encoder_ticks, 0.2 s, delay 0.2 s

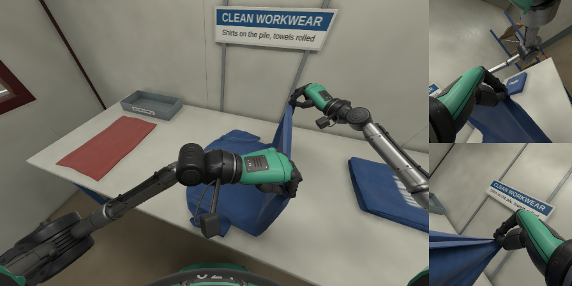R joints 24 49 -14 91 90 -21 -37, 636 -307 1103, 69 29 -66, 61 26 75, 0, tips 12 36 125, 23 44 123, 7 51 127, -10 43 56, -22 42 51. L joints 32 25 -55 131 61 -46 -14, 260 -162 1101, 3 -62 -78, -3 78 -62, 0, tips 14 -40 124, 24 -49 125, 7 -49 127, -10 -43 56, -22 -42 51. Torso joints 348. Base. Head 0 43. Camera 98 0 1408, 71 0 -71, 0 -100 0
2324,2611,1891,3088,3071,1807,1628,0,12,36,125,23,44,123,7,51,127,-10,43,56,-22,42,51,2409,2329,1424,3534,2744,1521,1884,0,14,-40,124,24,-49,125,7,-49,127,-10,-43,56,-22,-42,51,348,0,0,2048,2049,2538

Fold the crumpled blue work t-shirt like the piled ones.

2273,2588,1920,3056,3117,1811,1541,0,22,83,98,16,26,113,3,26,111,-10,43,56,-21,41,51,2392,2306,1366,3475,2722,1550,1836,0,21,-83,98,16,-27,113,3,-26,111,-10,-43,56,-21,-41,51,348,0,0,2048,2047,2537
